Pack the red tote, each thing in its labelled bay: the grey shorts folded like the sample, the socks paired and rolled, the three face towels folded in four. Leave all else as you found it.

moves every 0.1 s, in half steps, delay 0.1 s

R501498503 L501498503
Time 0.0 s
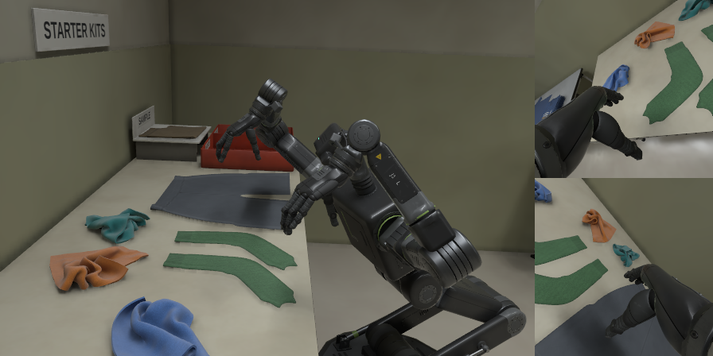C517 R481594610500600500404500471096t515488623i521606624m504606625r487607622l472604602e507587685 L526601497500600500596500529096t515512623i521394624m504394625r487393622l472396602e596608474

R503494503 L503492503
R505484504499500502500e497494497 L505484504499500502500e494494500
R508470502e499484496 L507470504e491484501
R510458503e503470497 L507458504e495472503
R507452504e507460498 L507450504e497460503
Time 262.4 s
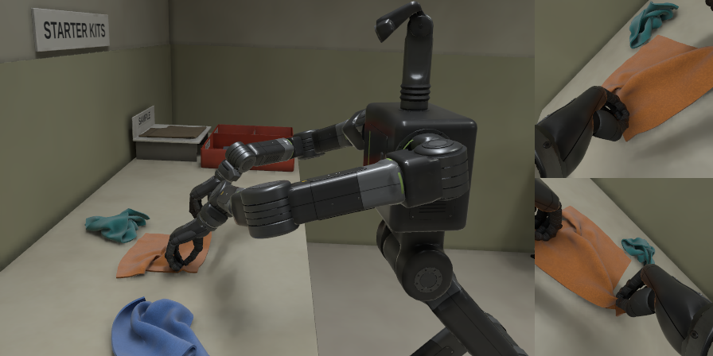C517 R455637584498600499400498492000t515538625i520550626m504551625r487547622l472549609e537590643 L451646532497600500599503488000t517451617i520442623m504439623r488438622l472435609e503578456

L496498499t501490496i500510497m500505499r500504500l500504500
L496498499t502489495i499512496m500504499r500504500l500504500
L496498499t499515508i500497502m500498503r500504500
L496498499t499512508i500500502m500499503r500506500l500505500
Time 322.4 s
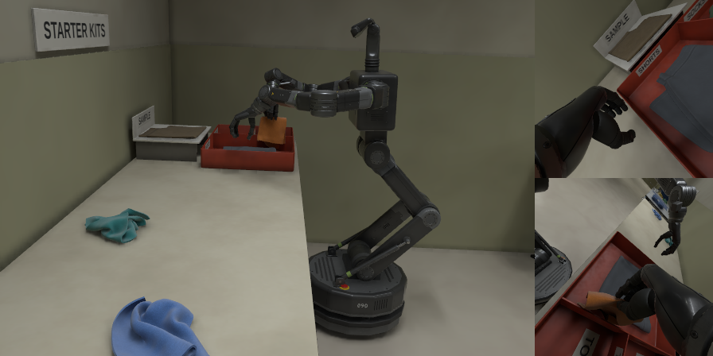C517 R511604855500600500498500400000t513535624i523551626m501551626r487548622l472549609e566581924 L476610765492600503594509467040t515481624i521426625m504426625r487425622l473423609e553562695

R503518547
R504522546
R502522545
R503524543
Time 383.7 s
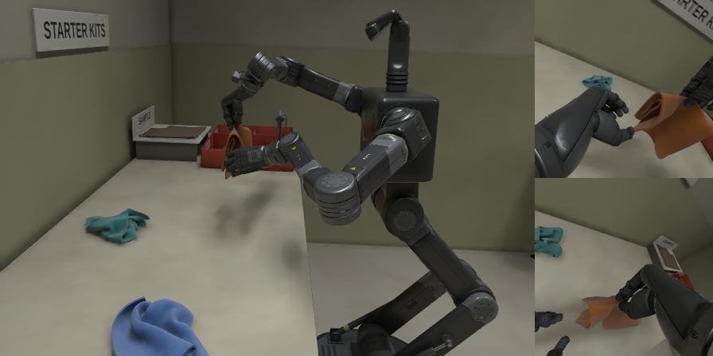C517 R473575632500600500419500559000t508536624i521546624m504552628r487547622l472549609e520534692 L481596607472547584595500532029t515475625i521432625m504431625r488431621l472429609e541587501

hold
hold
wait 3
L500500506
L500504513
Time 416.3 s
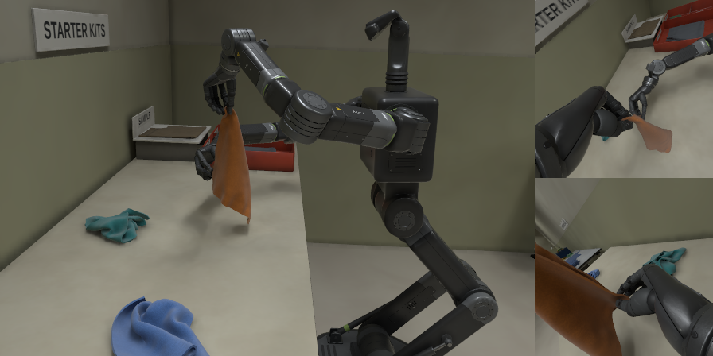C517 R460605610535540415408500462004t515537625i521556626m504556626r487555622l472556610e528590708 L471555596513598512569500428000t516463626i522450626m504448627r488453622l472451609e522545518

Rt500509499i500491498m500493499r500494500l500494499
Rt500504498i499494498m500493499r500495500
Rm500492498
Rt501515496i498491497m501495497
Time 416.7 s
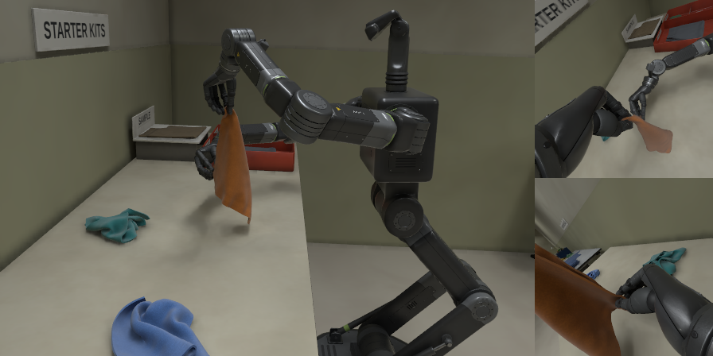C517 R460605610535540415408500462002t515536626i522553626m503553627r487548622l472549609e528590708 L471555596513598512569500428000t516463626i522450626m504448627r488453622l472451609e522545518

Rt502524492i499487495m501495496
Rt503531489i499484494m501494496
hold
hold
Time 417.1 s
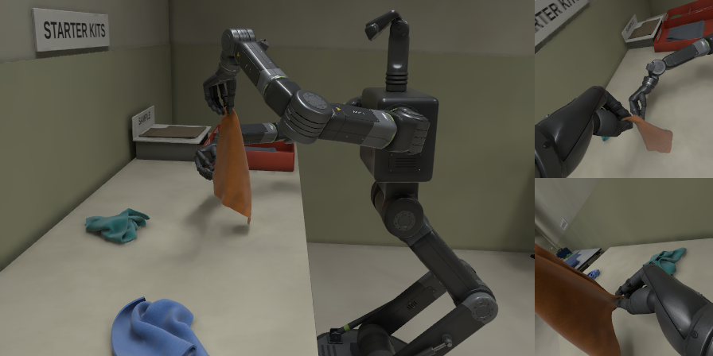C517 R460605610535540415408500462000t516538626i525552626m504554627r487547622l472549609e528590708 L471555596513598512569500428000t516463626i522450626m504448627r488453622l472451609e522545518

hold
Rm501491495
hold
hold
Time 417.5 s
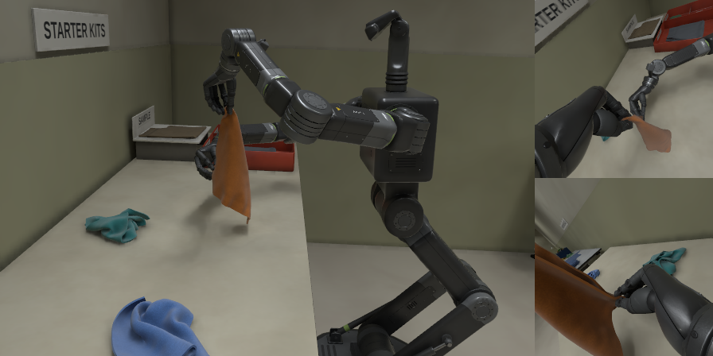C517 R460605610535540415408500462000t515538626i526551626m504554627r487547622l472549609e528590708 L471555596513598512569500428000t516463626i522450626m504448627r488453622l472451609e522545518

hold
R503496503502500501500
R504496506506500502500 L505498497500498500500
R507494511508502502500e499476516 L506498496500496500500
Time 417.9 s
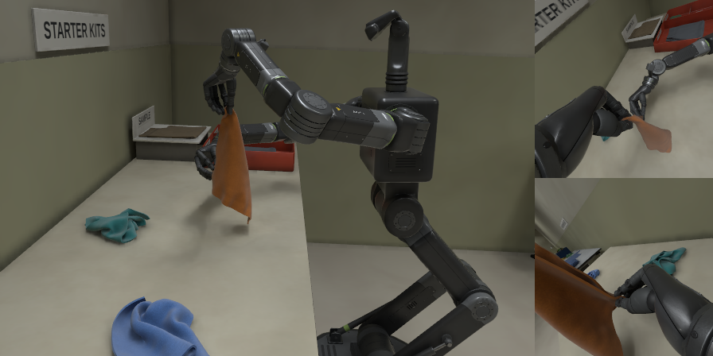C517 R460605610535541416408500462000t515538626i526551626m504554627r487547622l472549609e528590708 L471555596513598512569500428000t516463626i522450626m504448627r488453622l472451609e522545518

R506492513510504503500e500472519 L506498496497494501500
R508490515512504502500 L508498496497492501500
R509490518514504502500 L508498496497490501500
R512488521518504504500 L509498492497488501500
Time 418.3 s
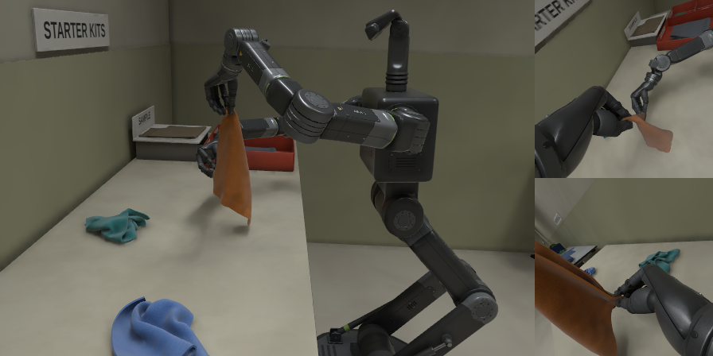C517 R461604613533547418407502464000t515538626i526551626m504554627r487547622l472549609e528586711 L472555595512599511572499431000t516463626i522450626m504448627r488453622l472451609e523545517

R513486523520504504500 L509498492497488501500
R515484526522504505500 L509500490497488501500
R516484528522506505500 L509502490497486501500
R515480530523506506500 L510504489497486501500
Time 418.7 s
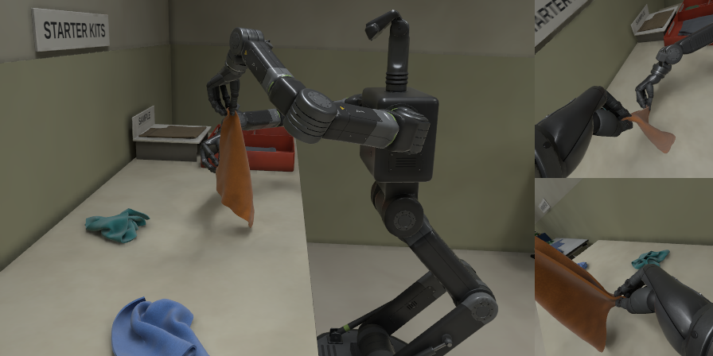C517 R463602618529558424406503467000t515538626i526551626m504554627r487547622l472549609e529578716 L473555594510599511578499437000t516463626i522450626m504448627r488453622l472451609e524544515

R517478533523506506500e503468516 L511506487495484503500e511492485
R517476533525506506500e511446525 L509508486495484503500e513492485
R519478531525506506500e508442520 L509510486495484503500
R517472531525508506500 L508510488497486501500
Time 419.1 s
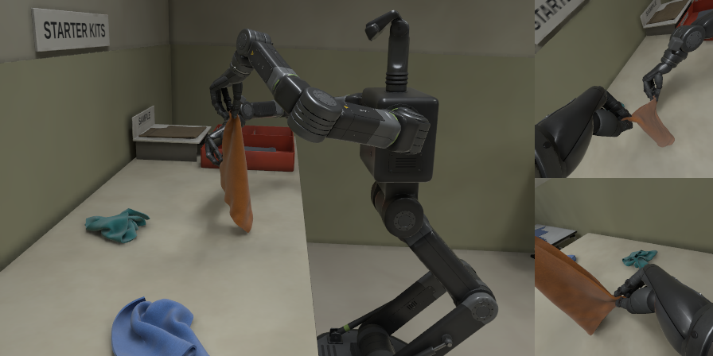C517 R465599624523570433404505472000t515538626i526551626m504554627r487547622l472549609e531570721 L474557591508599509584499445000t516463626i522450626m504448627r488453622l472451609e527543513

R520474530524506504500 L508512488497486501500
R518472529524506504500 L508514490497486501500
R520470530523506506500 L508516488496484501500
R520468528525506506500 L508516490496484501500
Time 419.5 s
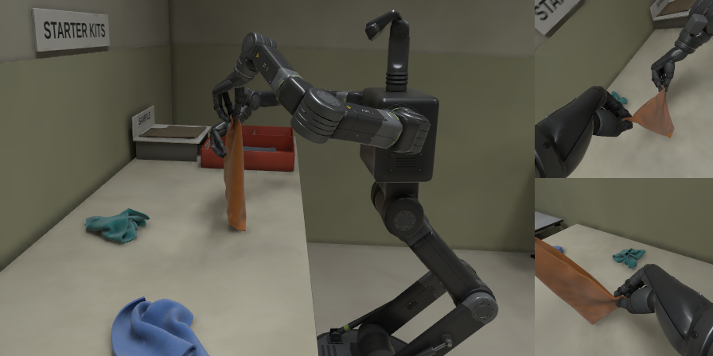C517 R468595630518581444403505477000t515538626i526551626m504555627r487547622l472549609e533560725 L476560589506600508588498453000t516463626i522450626m504448627r488453622l472451609e528543510

R521468526525506506500 L508518490497484503500
R520466523525506506500 L506518494497486503500
R518468523523506506500 L506520496497486503500t502472489
R518468521524506504500m501490495 L506520500496486501500
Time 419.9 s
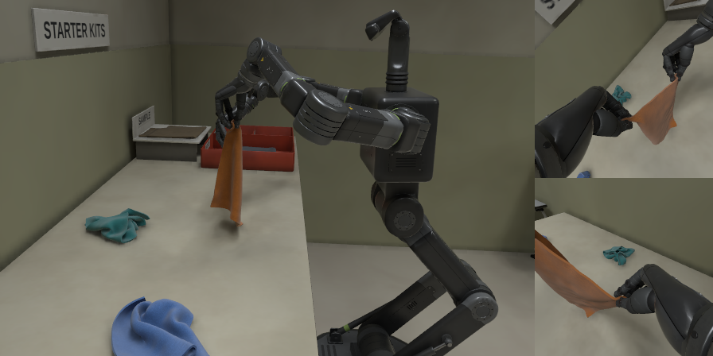C517 R471589636512589457402504482000t514538626i526550626m504555627r487547622l472549609e535553726 L476564587504600506593499463000t516463626i522450626m504448627r488453622l472451609e529544509

R519468519524506504500 L506520500496484501500
R520466517526506504500e502456492 L506520500497484501500
R520466515525506506500 L506518500497484503500
R520466515523506506500 L506518500497484503500
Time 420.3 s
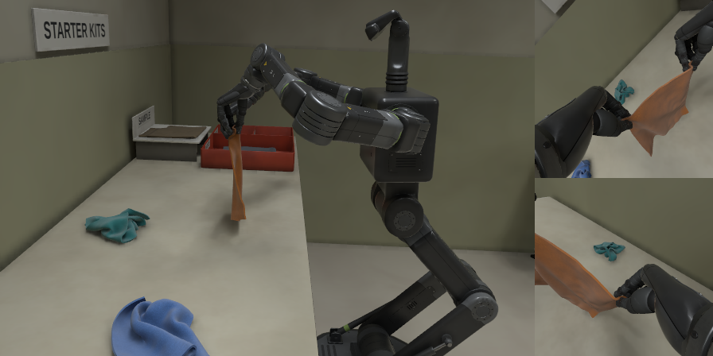C517 R474584640508595471401504487000t514538626i526550626m504555627r487547622l472549609e536546726 L477568587503600504596499472000t516463626i522450626m504448627r488453622l472451609e529544509

R519470513523506506500 L508516502496486501500
R517472512522506503500 L507516504496486501500
R516476509522506503500 L507516504497488501500
R515478507520504504500 L507512504497488501500
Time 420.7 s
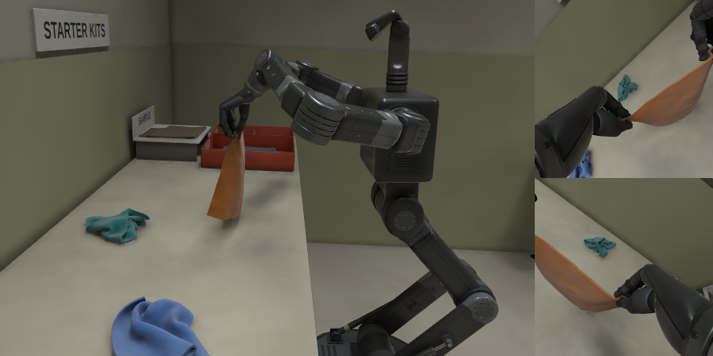C517 R477579643504599485400502492000t514539626i526550626m504555627r487547622l472549609e536539724 L478571588501600502598499482000t515462626i522450626m504448627r488453622l472451609e528544510

R513480506517504506500 L507510504497490501500
R511482504513504504500 L506506506497492501500
R510486503510504501500 L504506506497494501500
R508488502508502501500 L503504505499494502500
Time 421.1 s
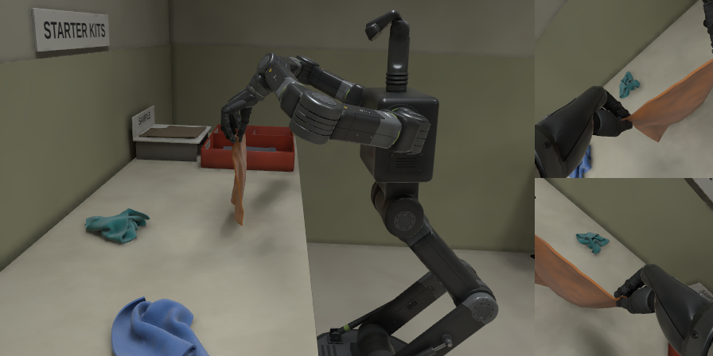C517 R479576645500600496400500495000t514539626i526550626m504555627r487547622l472549609e535534721 L479574589500600501599500488000t515462626i522450626m504448627r488453622l472451609e527544512

R506492502508500501500 L503504503
R506494502 L504502501500496500500
R504496499502500501500
hold
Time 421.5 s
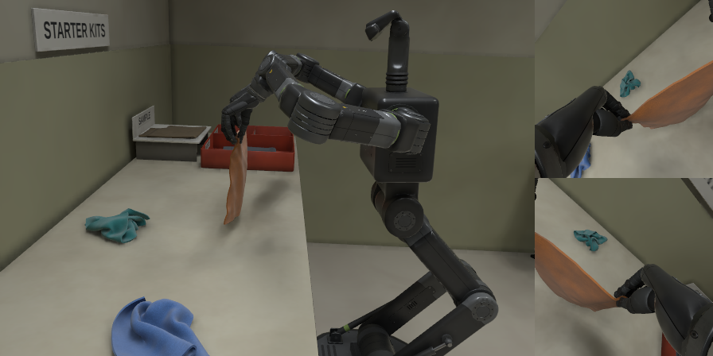C517 R480575645500600500400500495000t514539626i526550626m504555627r487547622l472549609e535533720 L479575589500600500600500491000t515462626i522450626m504448627r488453622l472451609e526544513

hold
hold
hold
hold
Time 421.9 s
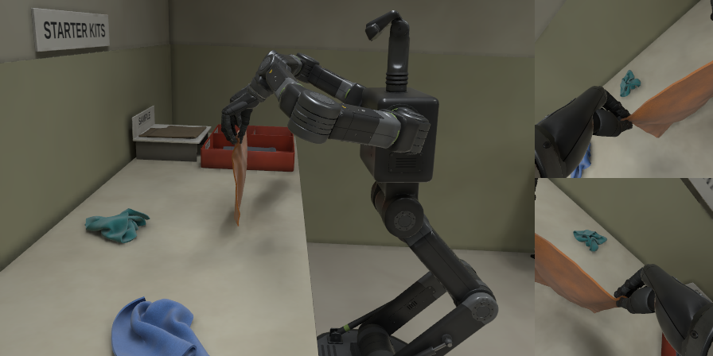C517 R480574645500600500400500496000t514539626i526550626m504555627r487547622l472549609e535533720 L479575589500600500600500491000t515462626i522450626m504448627r488453622l472451609e526544513

hold
hold
hold
R499506502 L500504500
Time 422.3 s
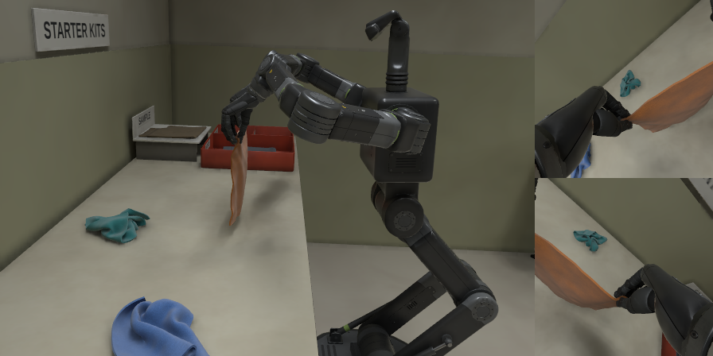C517 R480574645500600500400500496000t514539626i526550626m504555627r487547622l472549609e535533720 L479575589500600500600500491000t515462626i522450626m504448627r488453622l472451609e526544513

R497514501 L496512499e501502498
R492524504 L492524498e501504496
R489530503 L489532496e499512496
R482540505e494514500 L484540497
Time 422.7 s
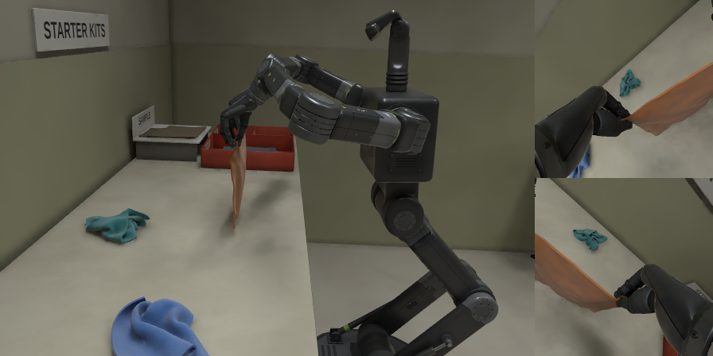C517 R479578646500600500400500495000t514539626i526550626m504555627r487547622l472549609e535534720 L478578589500600500600500491000t515462626i522450626m504448627r488453622l472451609e526544512

R478548503e490518497 L478546497
R468548502500500500500 L466548500500500500500
R461554502501500496500 L460556500499500497500
R451550503 L451550501499500496500
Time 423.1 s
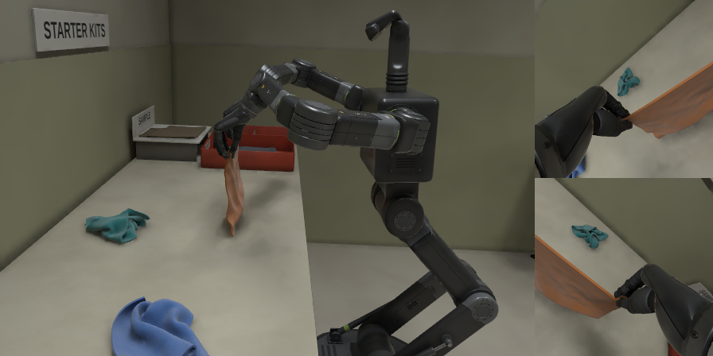C517 R475586646500600500400500495000t514539626i526550626m504555627r487547622l472549609e533537720 L473586588500600500600500491000t515462626i522450626m504448627r488453621l472451609e526548512

R447546502499500496500 L449546500
R447546502 L447544502501500498500
R447544502499500497500 L447544502501500498500
R446544504501500498500 L445544501499500496500
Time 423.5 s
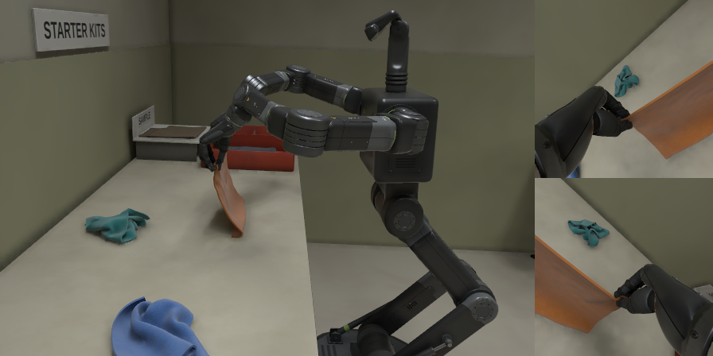C517 R463596646504600500400504495000t514539626i526550626m504555627r487547622l472549609e528543716 L462596589503600500600497491000t515462626i522450626m504448627r488453621l472451609e523554516

R445542501501500498500e476518469 L445544501
R447546502501500498500e475522467 L447548502499500497500
R449548502501500498500 L449550502501500498500
R453552503499500496500 L451550501501500496500
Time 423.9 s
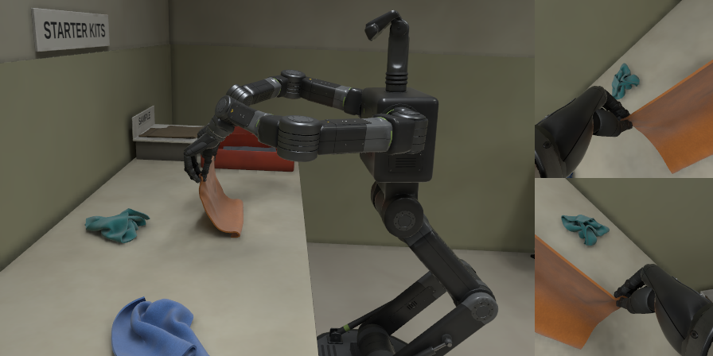C517 R453605647506600500400506495000t514539626i526550626m504555627r487547622l472549609e524547711 L452606589506600499599494491000t515462626i522450626m504448627r488453621l472451609e519558521

R453550502 L451550501
R451550501499500496500 L451548501499500497500
R449546500 L451546503499500497500
R449540502501500498500 L451540501
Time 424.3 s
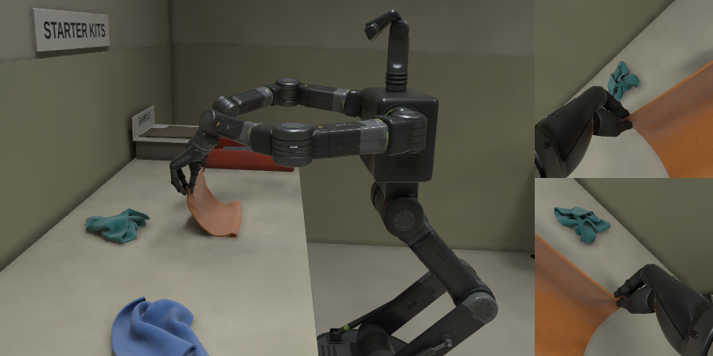C517 R445614647509600500401509495000t514539626i526550626m504555627r487547622l472549609e520554705 L443614589509600499599491491000t515463626i522450626m504448627r488453621l472451609e516563528

R453532503 L451532501501500498500
R457522503500500500500 L456522500
R464514501 L462514500
R471508499 L473508500
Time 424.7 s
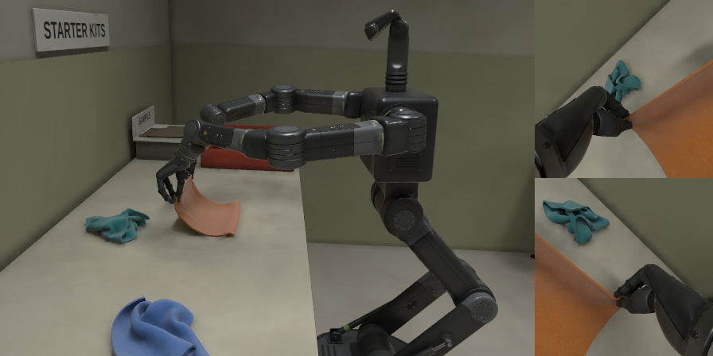C517 R434622647511599500401511495000t514539626i526550626m504555627r487547622l472549609e517559697 L433622589511599499599489490000t515463626i522450626m504448627r488453622l472451609e514567536

R479504500 L481506500
R489502501 L489502501
hold
hold
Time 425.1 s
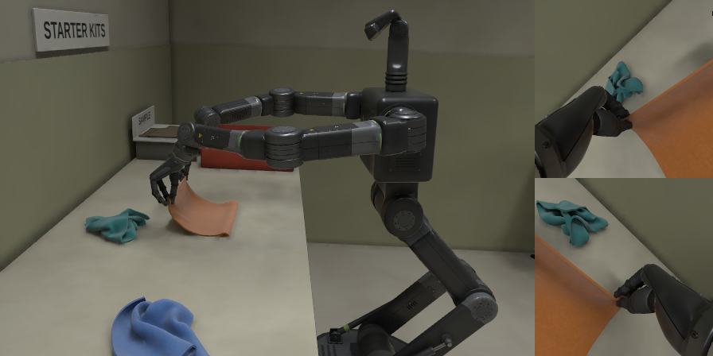C517 R430623647510599500401510495000t514539626i526550626m504555627r487547622l472549609e515562692 L429623589511599499599489490000t515463626i522450626m504448627r488453621l472451609e513568541

hold
hold
R504490501 L504490499
R504480499e499486497 L504482499
R508468501 L509468499e500480494
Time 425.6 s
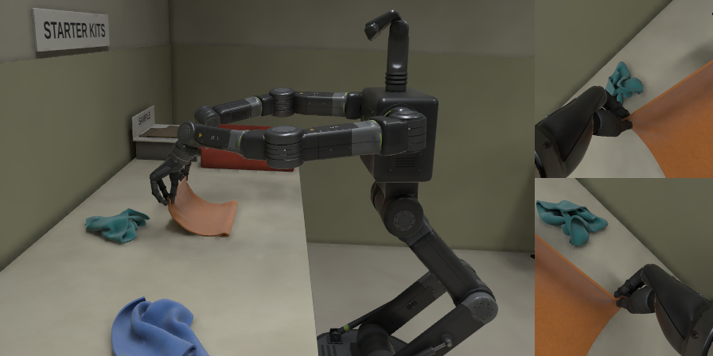C517 R430623647510599500401510495000t514539626i526550626m504555627r487547622l472549609e515562692 L429623590511599499599489490000t515463626i522450626m504448627r488453621l472451609e513568541

R511460499 L511460499
R515452501 L515452499
R517446499 L517448499
R519446500 L519446500
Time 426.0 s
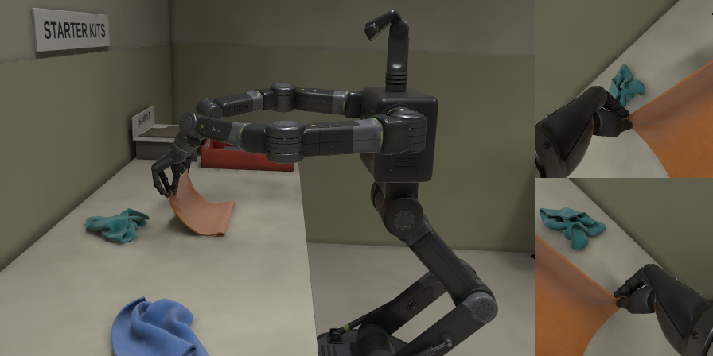C517 R432615647510599500401510495000t514539626i526550626m504555627r487547622l472549609e516557694 L431616589510599499599489490000t515463626i522450626m504448627r488453621l472451609e513564539

R521446499 L521444500
R523448501 L523448499499500502500
R525446500499500502500 L524446497
R528448499501500504500e509470518 L526450498501500503500
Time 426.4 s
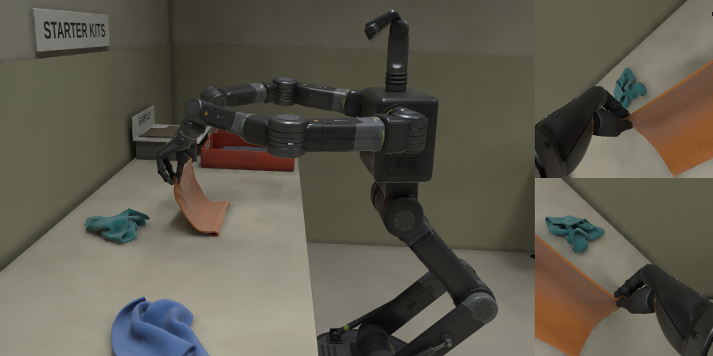C517 R435606647510600500401510495000t514539626i526550626m504555627r487547622l472549609e517552697 L434606589510600499599490490000t515463626i522450626m504448627r488453621l472451609e514560536

R528450499e511468516 L527450500501500503500e506472483
R527456500e513472517 L528454499
R525460500499500502500 L526458498499500502500
R521468500 L521468499
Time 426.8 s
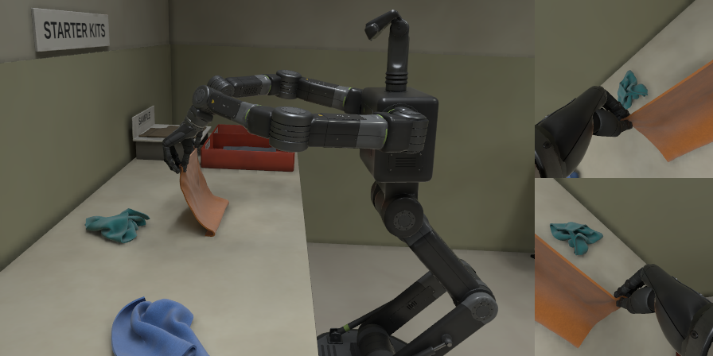C517 R440597647508600500400508495000t514539626i526550626m504555627r487547622l472549609e520546701 L439597589508600499599492490000t515462626i522450626m504448627r488453621l472451609e515555531

R515476499 L515478499
R509486499 L511488499500500500500
L504494499
hold
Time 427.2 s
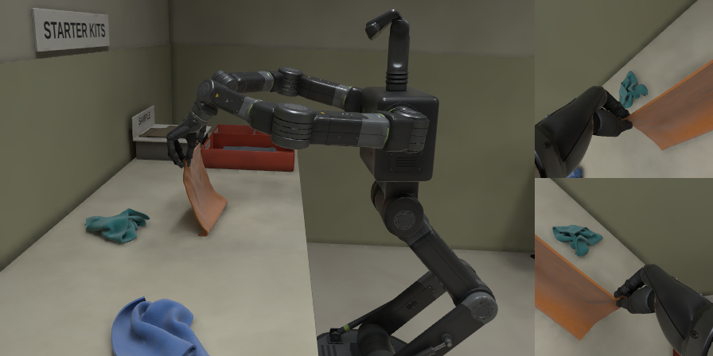C517 R442593647507600500400507495000t514539626i526550626m504555627r487547622l472549609e521544703 L441593589507600499599493490000t515462626i522450626m504448627r488453621l472451609e516553529

hold
hold
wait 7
R508496501499500502500 L508496501
R516492501 L517492499501500503500
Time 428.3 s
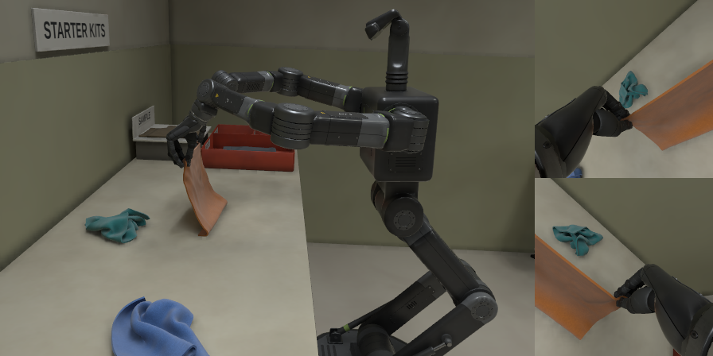C517 R442593647507600500400507495000t514539626i526550626m504555627r487547622l472549609e521544703 L441593589507600499599493490000t515462626i522450626m504448627r488453621l472451609e516553529

R525488500501500504500 L526488498501500504500
R532486498500500506500 L532486498500500506500
R540488498499500508500 L540488498500500506500
R549490499499500508500 L549490497501500509500
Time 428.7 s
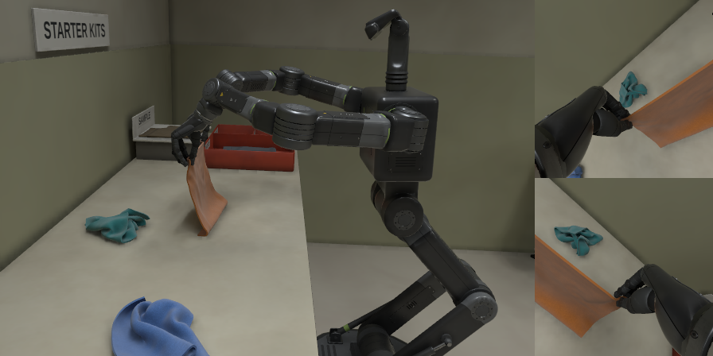C517 R446592647505600500400505496000t514539626i526550626m504555627r487547622l472549609e523543706 L445592589505600500599495490000t515462626i522450626m504448627r488453621l472451609e517552526

R558496498499500508500e521490532 L558496498501500509500
R564502498499500508500e523490533 L562502497501500509500
R564512498499500508500 L564514498500500506500
R561524499500500506500 L562522497500500506500e516510470
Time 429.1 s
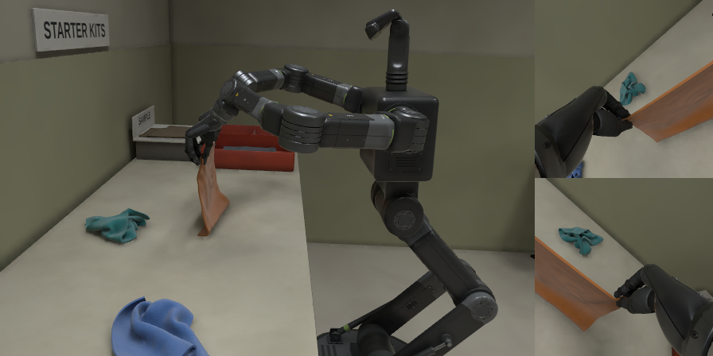C517 R456591646499600500400499496000t514539626i526550626m504555627r487547622l472549609e527541713 L454591589499600500600501490000t515462626i522450626m504448627r488453621l472451609e521553519

R558530498500500506500 L558530498500500506500e518508470
R558534498500500506500 L557534500502500507500
R555534499500500506500 L555536499502500507500
R555540499501500504500 L555540499
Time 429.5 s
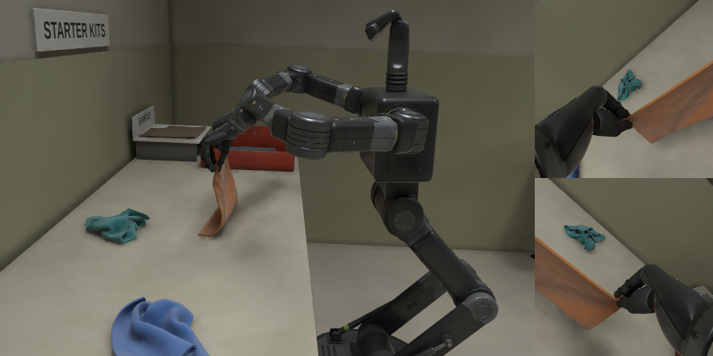C517 R466596646494600500400494496000t514539626i526550626m504555627r487547622l472549609e530543719 L465597589494600500599506491000t515462626i522450626m504448627r488453621l472451609e525555513

R551542500501500504500 L551542498501500504500
R549544499499500504500 L549544499501500504500
R549548499498500506500 L547548498501500504500
R549546499 L547544498501500504500
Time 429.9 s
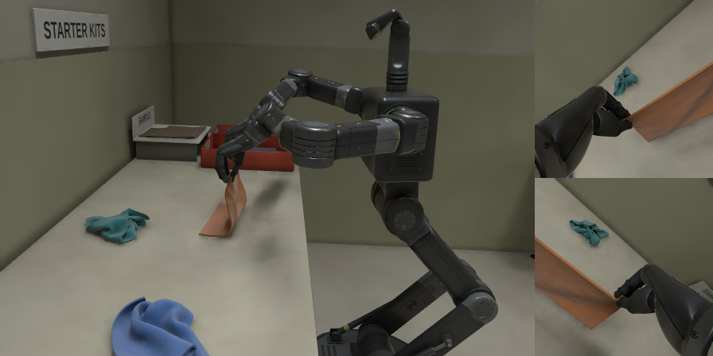C517 R475604646491600500401491496000t514539626i526550626m504555627r487547622l472549609e532547722 L474604588491600501599509491000t515462626i522450626m504448627r488453621l472451609e527560509

R549546497501498504500e502522507 L549544497501500504500e510524489
R549542499501500504500e499520504 L551542498501500504500e509522490
R553538498501500504500e501520504 L553538498e506518494
R555534499 L553534498499500502500
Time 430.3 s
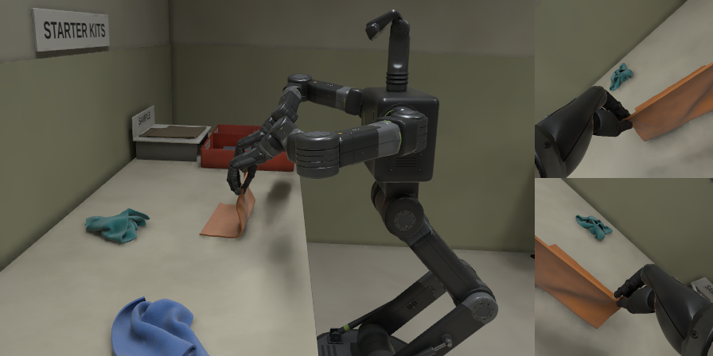C517 R485614646487599499401487495000t514539626i526550626m504555627r487547622l472549609e532552723 L484614588487599502599513491000t515462626i522450626m504447627r488453621l472451609e529564507

R553528498 L551528498
R547524498 L547524498
R540518498 L540520498
R534514498 L534516498
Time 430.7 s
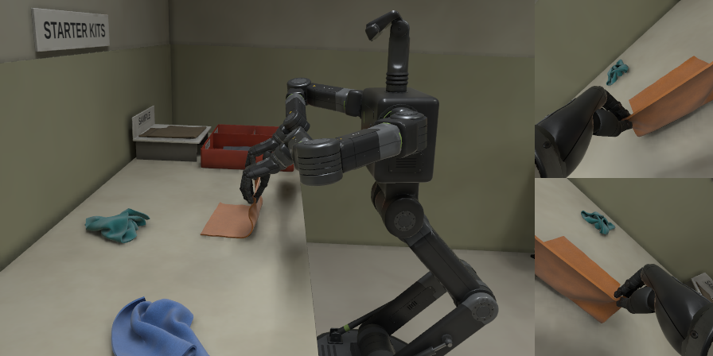C517 R493619646486599499401486496000t514539626i526550626m504555627r487547622l472549609e532556724 L492619588486599501599514491000t515462626i522450626m504447627r488453621l472451609e530568506

R528510499 L528510499
R521508500 L521506499
R513504500 L513502500
hold
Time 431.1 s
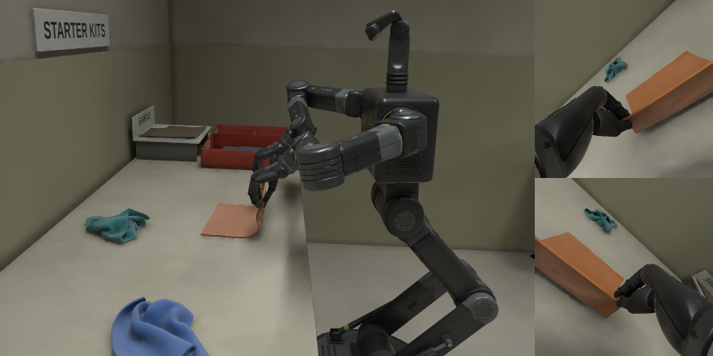C517 R499622645486599499401486496000t514539626i526550626m504555627r487547622l472549609e532559724 L498622588486599501599514490000t515462626i522450626m504447627r488453621l472451609e531571505

hold
hold
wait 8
R497498501501500498500 L498498499
R491498501499500496500 L491498501499500497500
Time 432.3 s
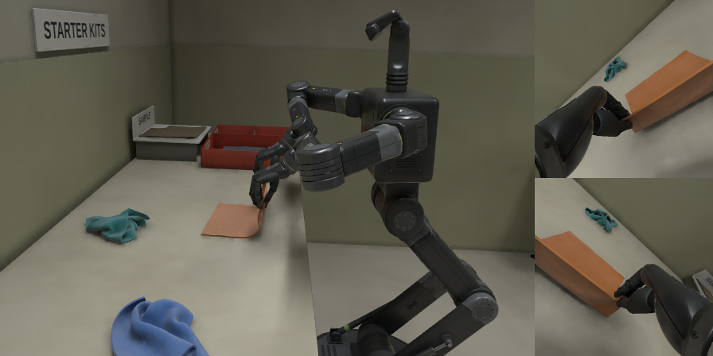C517 R500623645486599499401486496000t514539626i526550626m504555627r487547622l472549609e532559724 L499623588487599501599514490000t515462626i522450626m504447627r488453621l472451609e531571506

R483498501500502494500e498486499 L481498500500500494500
R477498501501502492500 L475498500499502491500
R470498501501502490500 L468498500499502489500
R466498502500502487500 L464498501499502489500
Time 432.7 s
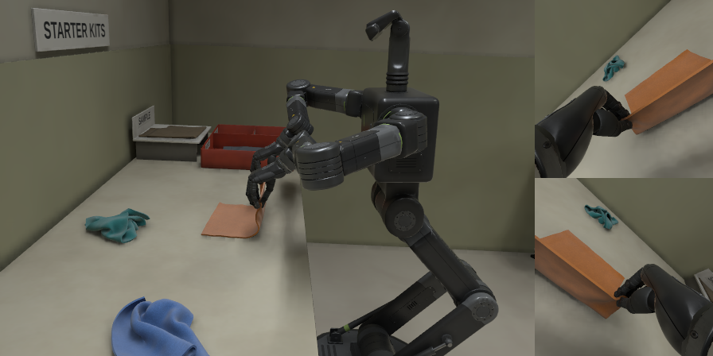C517 R497623646490599499401490496000t514539626i526550626m504555627r487547622l472549609e532557724 L496623588490599501599510490000t515462626i522450626m504447627r488453621l472451609e530570506

R460498502499502485500 L455498502500502487500e491482508
R457500503499504485500 L453500502499504485500
R454502504501504484500 L451502501497504484500
R454506504501504484500 L451504503497504482500
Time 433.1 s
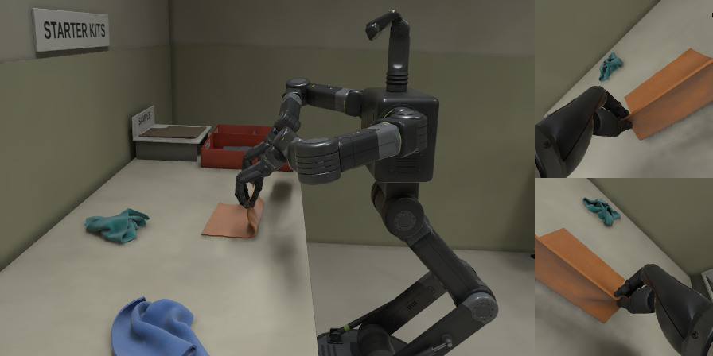C517 R490623646499600499400499498000t513539626i526550626m504555627r487547622l472549609e531556722 L488623588499600500599501488000t515462626i522450626m504447627r488453621l472451609e529567507

R455510502499502483500 L451508503499502483500
R459516503499502483500e485498480 L453512503499502483500
R461520504499502483500 L455520502497502484500
R463524505501504484500 L457524503497502484500
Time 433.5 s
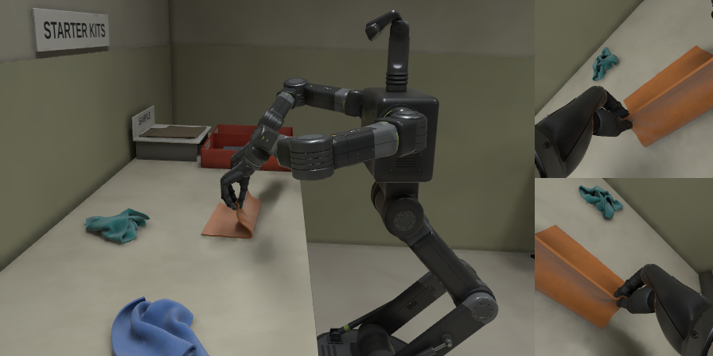C517 R482625646511599499401511500000t513539626i526550625m504555627r487547622l472549609e528555719 L479625589510599499598489486000t515462626i522450626m504448627r488453621l472451609e526566511

R463526505501504485500 L459526503497502484500
R465528503501502485500 L461526504499504485500
R465528503499502485500t504528489 L461528504499504485500e479506537
R467528504499502483500 L461530504497502484500
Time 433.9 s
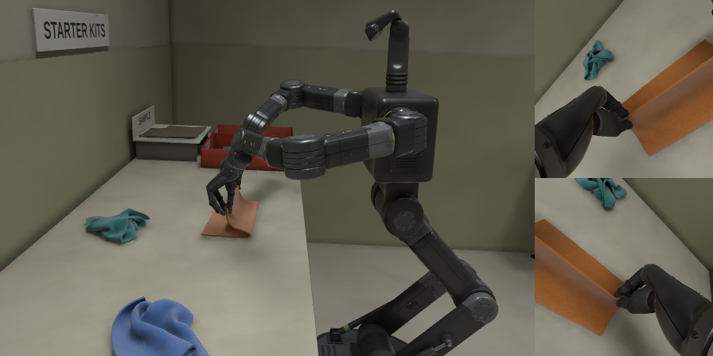C517 R476630647521598500402521502000t513539626i526549625m504555627r487547622l472549609e525557715 L472629589520598497597480485000t515463626i522450626m504448627r488453621l472451609e522568517

R467530504499502483500 L461530504497502484500
R469530505499502485500 L465532503497502484500
R473530504499502485500i494488495 L470530503498502487500
R478528503500502487500 L474530502498500487500
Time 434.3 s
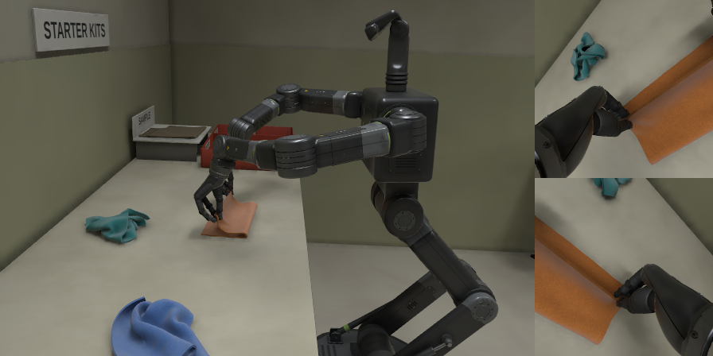C517 R469636648533594499406533503000t513539626i526549625m504554627r487547622l472549609e522561709 L464636590532595495593468483000t515463626i522450626m504448627r488453622l472451609e518570525

R483526501499502489500 L481528500497500489500
R487522500501500492500i497486494 L485524499497500491500
R491516501500500494500 L492518499498500493500
R496512501 L494512500
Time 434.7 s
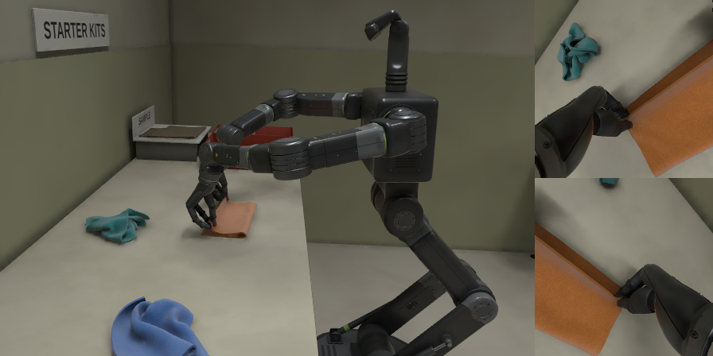C517 R465642648540591498409540504000t512539626i523551626m504554626r487547622l472549609e520565704 L460642590540591493590460484000t515463626i522450626m504448627r488453621l472451609e516573532

R497506501501500498500 L498506499
L500500500500500500500
hold
hold
